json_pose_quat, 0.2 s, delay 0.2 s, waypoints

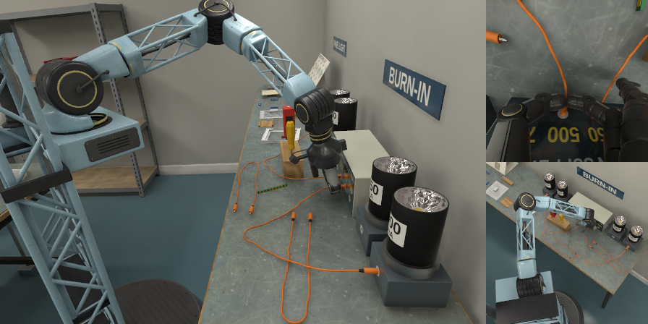R 595 -458 38, 23 -9 -97, 65 75 9, 0, tips 0 -13 159, 30 95 177, 0 8 161, -30 95 176. Base. Camera -148 -926 547, 58 69 -43, 74 -67 -8
{"arm": {"position": [0.595, -0.458, 0.038], "rotation": [0.123, 0.352, 0.928, 0.000], "gripper": 0.000, "thumb": [0.000, -0.013, 0.159], "index": [0.030, 0.095, 0.177], "middle": [0.000, 0.008, 0.161], "ring": [-0.030, 0.095, 0.176]}, "base": [0.000, 0.000, 0.000]}

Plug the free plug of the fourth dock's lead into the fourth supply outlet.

{"arm": {"position": [0.594, -0.457, 0.037], "rotation": [0.124, 0.351, 0.928, 0.000], "thumb": [0.000, -0.006, 0.155], "middle": [0.000, -0.003, 0.154], "ring": [-0.030, 0.096, 0.175]}}
